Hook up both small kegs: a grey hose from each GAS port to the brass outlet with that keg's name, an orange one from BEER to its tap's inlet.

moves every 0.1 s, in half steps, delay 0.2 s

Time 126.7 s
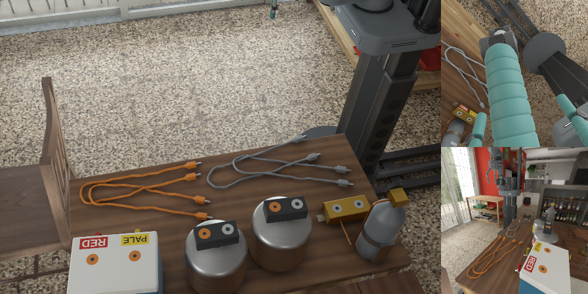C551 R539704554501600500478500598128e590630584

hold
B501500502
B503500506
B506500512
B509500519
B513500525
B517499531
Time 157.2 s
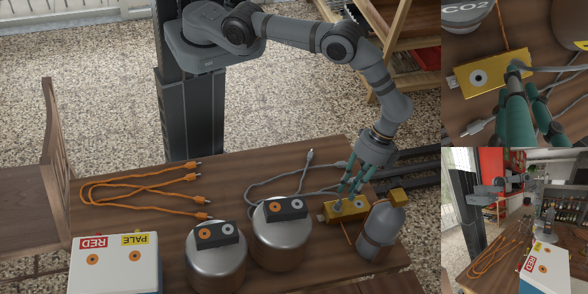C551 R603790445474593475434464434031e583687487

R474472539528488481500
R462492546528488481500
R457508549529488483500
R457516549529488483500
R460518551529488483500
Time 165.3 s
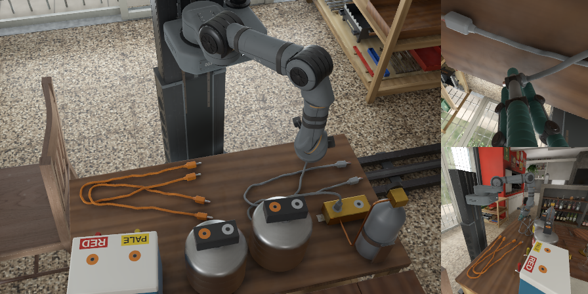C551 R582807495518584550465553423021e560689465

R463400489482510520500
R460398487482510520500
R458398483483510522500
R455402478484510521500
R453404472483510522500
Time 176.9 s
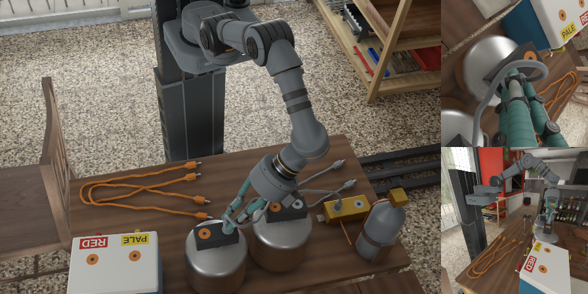C551 R513753395446582481424443469021e533664457

R506504503508502482500
hold
hold
hold
hold
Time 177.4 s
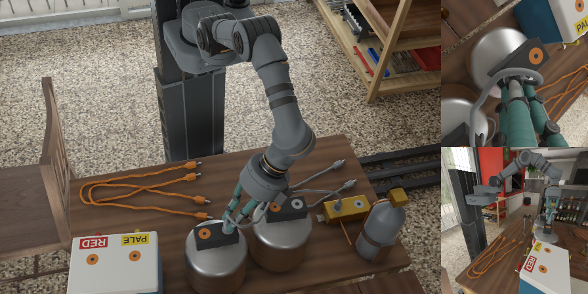C551 R513753395459590485417456466021e526661456

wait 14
R504504502501500502500
R501506502499500505500
R498514501
R496526500
R495532499502502496500
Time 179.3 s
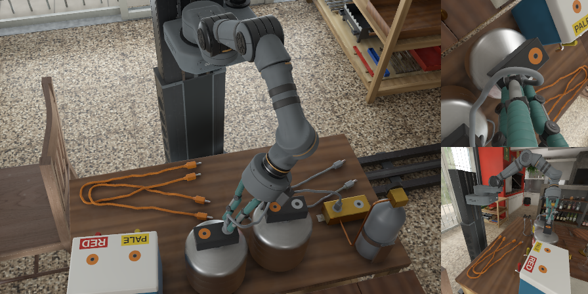C551 R514753395456588484418453467021e527661456

R494536497
R494532497
hold
R492532498
R500506493500500500510
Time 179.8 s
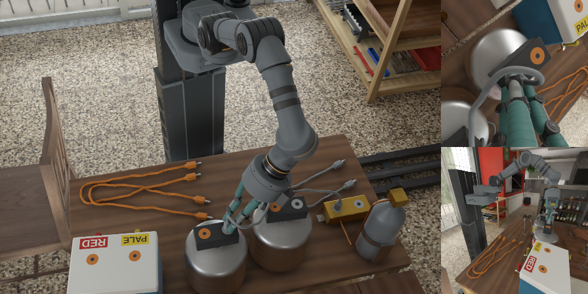C551 R514755395456588483418453467021e527663456

hold
hold
R498500497501500497492
hold
hold
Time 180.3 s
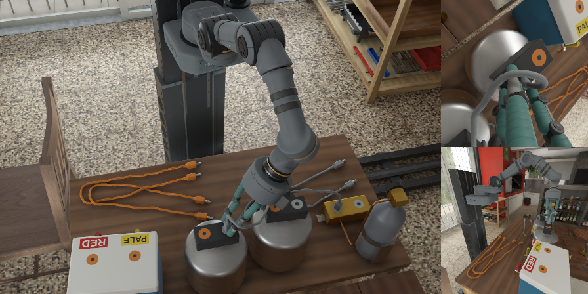C551 R514756394456588483418453468031e528663456

hold
hold
hold
R503500498500498500505
R507498500501494495500
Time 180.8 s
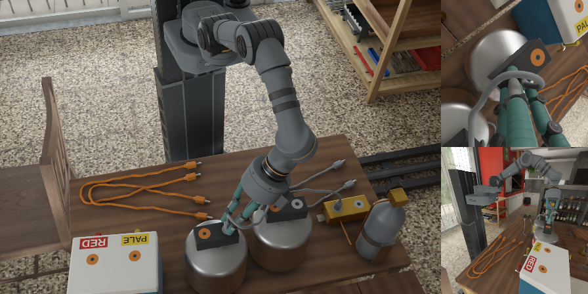C551 R513755395456588484418453468024e527663455

R509494507503492489475
R502494508501496490500
R499500503500498496500
hold
hold
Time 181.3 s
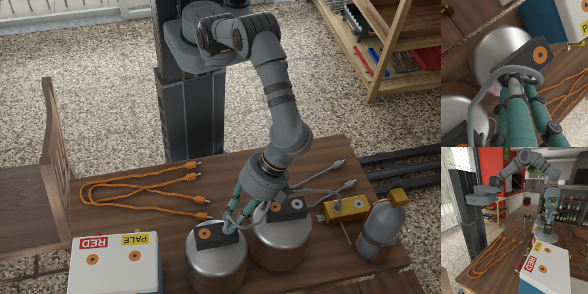C551 R514754396462591483416458464023e525659457

hold
hold
R500506500
hold
R503500501
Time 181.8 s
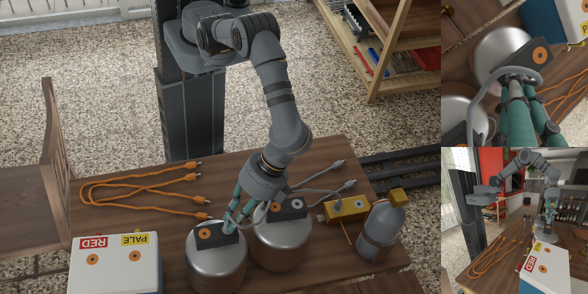C551 R514754396462591483417458464021e525659457

R503496501
R503494501
hold
hold
hold
hold
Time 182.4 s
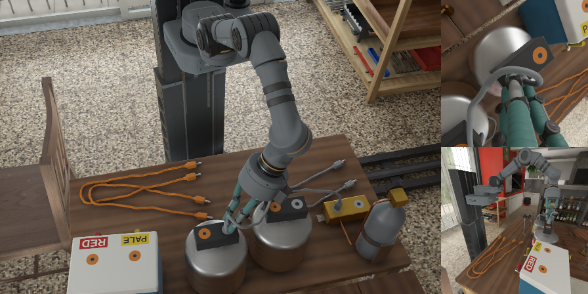C551 R514754396462591483417458464021e525659457

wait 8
R500496500500500500513
R500498500
hold
R497500499
R497502499
hold
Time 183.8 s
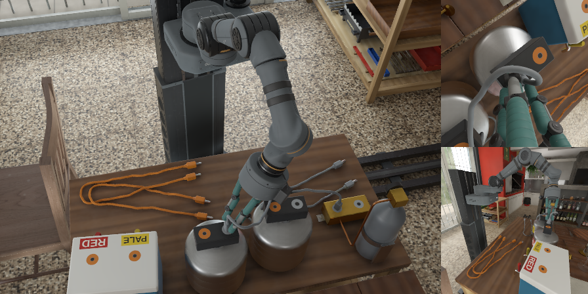C551 R514754396462591483417458464032e525659457

hold
hold
R510474506
R524448514501500497497
R541438530503498489500
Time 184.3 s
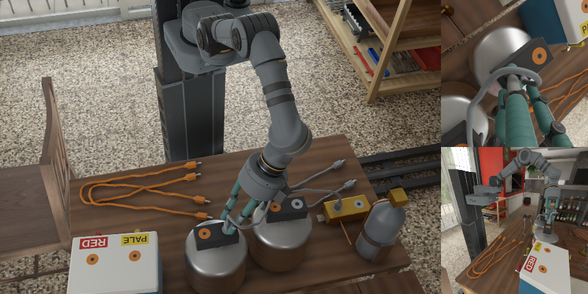C551 R514754396462591484417458464034e524659457

R551446547508498482500
R563468563511500480500
R570494575513500479500
R573514580512500477500
R571526581510500478500
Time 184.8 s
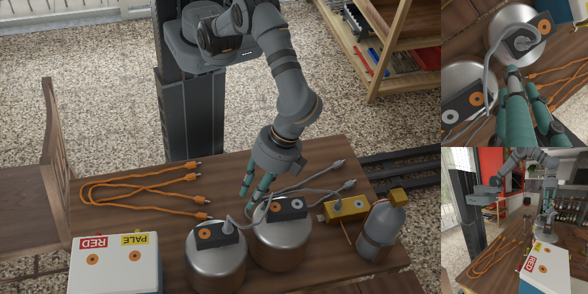C551 R527741407474596488412472461031e525650466

R570534580510500478500
R571538574512500477500
R571542570512500477500
R572546567512500477500
R573548566512500477500
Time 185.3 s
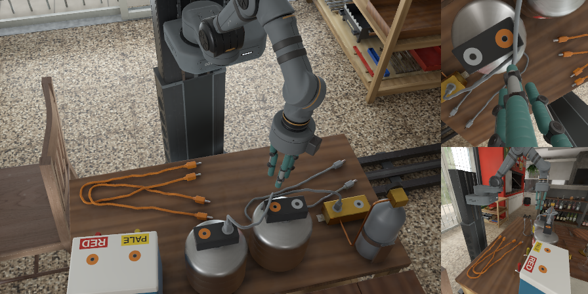C551 R546749428494600497409494459031e527644474

R576550562511498475500
R576552558511498475500
R576556555511500475500
R576558550509500476500
R577558548509500476500
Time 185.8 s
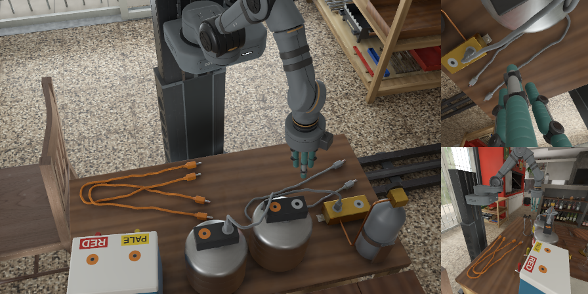C551 R566762445515599507410517459031e532646474

R578560542511500475500
R577564536511500475500
R577566532509500476500
R576568530509498476500
R570572524509498476500
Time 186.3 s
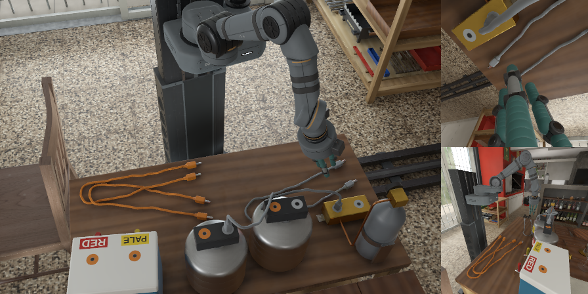C551 R587779457535592516416538462031e541657468

R561572517508500474500
R547560512510500473500
R529546506509500476500
R513526502505502485500
R504508500
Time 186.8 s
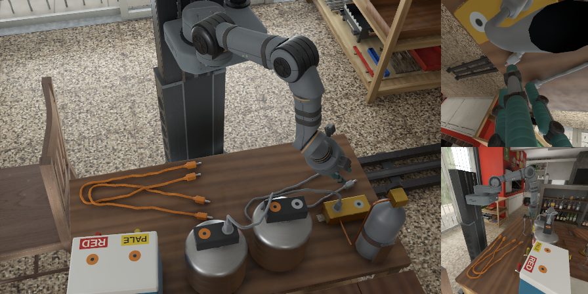C551 R602797463552581525426558466031e549679461

hold
R500500500499500498500
hold
hold
R515524503500486500500
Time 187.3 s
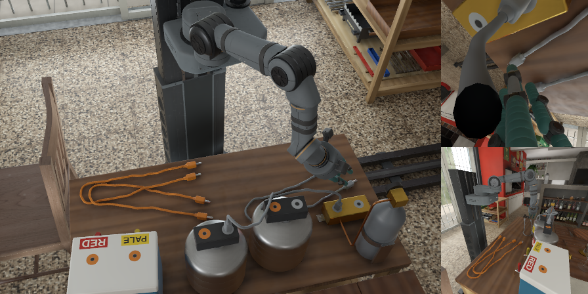C551 R603799464556579525429562467031e548685460

R529550506501474502500
R531560510499480503500
R525552511
R518536510
R511524507
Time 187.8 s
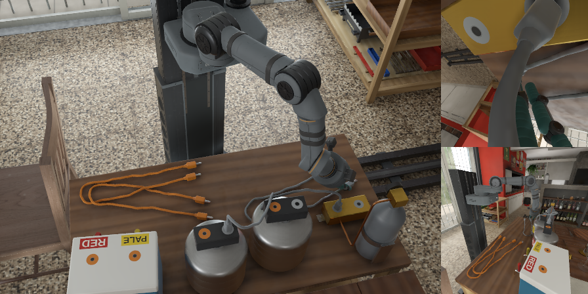C551 R609809465552579533433561458031e552695459

R508514502
R503506501500500500469
R502500499
R503498501
hold
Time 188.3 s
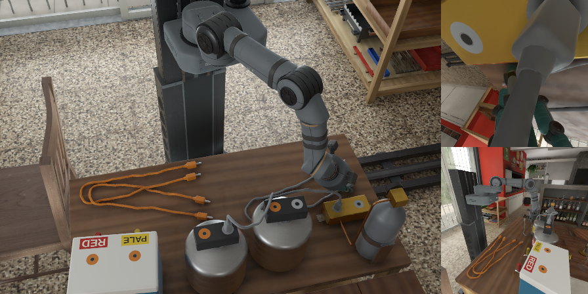C551 R611813467552579533433561458030e555701460

hold
hold
hold
hold
hold
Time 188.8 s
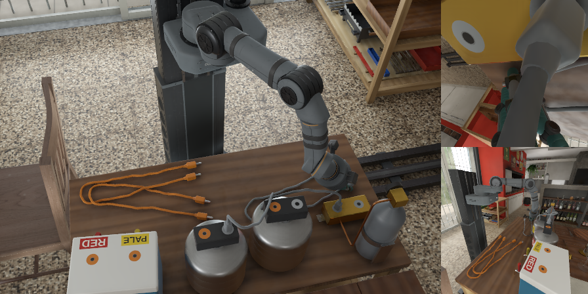C551 R611813467552579532433561458021e555701461

hold
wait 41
R498488501493494511500
R497476499486486524500
R497470499481484530500
R498470497478482529500
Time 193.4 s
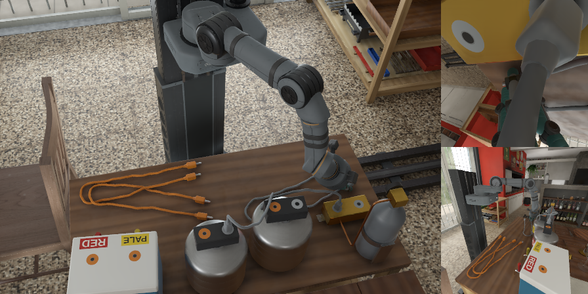C551 R611812467550581532432559456021e556699461

R499470494478482527500
R498470489478482527500
R500470488476482526500
R500468488473484525500
R502470487473484525500
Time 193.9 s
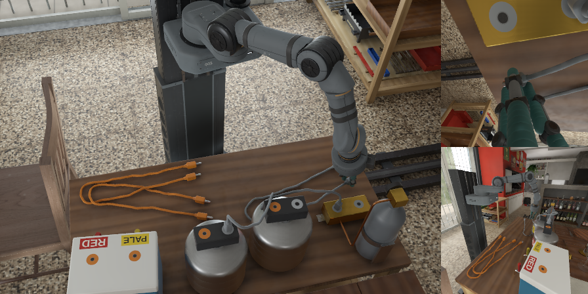C551 R610804465523595521430532436021e568685471

R501470486472482523500
R503470482471482522500
R503472482471484522500
R504472479469484523500
R506472478468484521500
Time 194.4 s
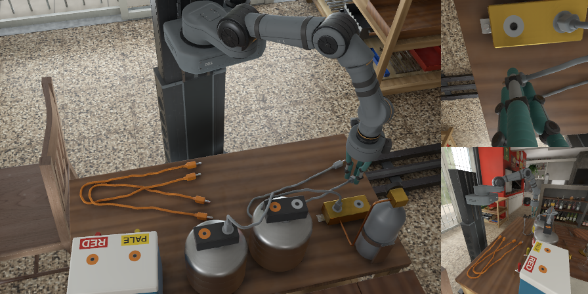C551 R611796461502600499438501422021e577678484

R506472475467484519500
R506472475467484519500
R508474474467484519500
R510478473467486519500
R511490471466486518500
